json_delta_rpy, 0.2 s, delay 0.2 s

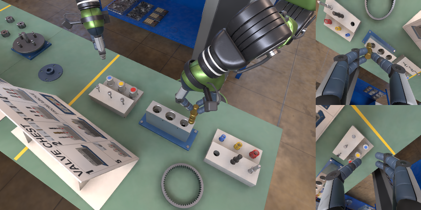R 484 -290 1034, -2 -3 -100, -64 -77 3, 32, tips 0 -25 145, 12 24 147, -12 24 147. L 544 79 1069, -4 7 -100, 51 -86 -8, 8, tips 0 15 145, 12 -10 147, -12 -10 147. Base. Camera 832 112 1490, -48 -24 -84, -50 87 4

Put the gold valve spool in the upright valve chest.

{"right": {"position": {"x": 0.0, "y": -0.4, "z": -0.1}}, "left": {"position": {"x": -0.2, "y": -10.2, "z": -17.4}, "grip": 0.03}}
